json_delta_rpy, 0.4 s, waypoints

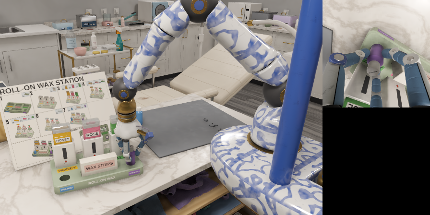R 395 312 71, 8 -10 -99, 23 97 -8, 27, tips 0 -22 146, 17 10 146, -19 11 146. Base. Camera -363 748 622, 74 -55 -39, -59 -80 1

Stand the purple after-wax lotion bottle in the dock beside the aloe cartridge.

{"arm": {"position": {"x": -0.6, "y": -0.1, "z": -2.5}, "rotation": {"roll": 0.1, "pitch": -0.1, "yaw": 0.0}, "grip": 0.09, "thumb": {"thumb_x": 0.0, "thumb_y": 1.1, "thumb_z": -0.6}, "index": {"index_x": -2.2, "index_y": -2.0, "index_z": -1.1}, "middle": {"middle_x": 2.8, "middle_y": -1.5, "middle_z": -1.0}}, "base": {"forward": 0.0, "left": 0.1, "turn_left": 0.0}}
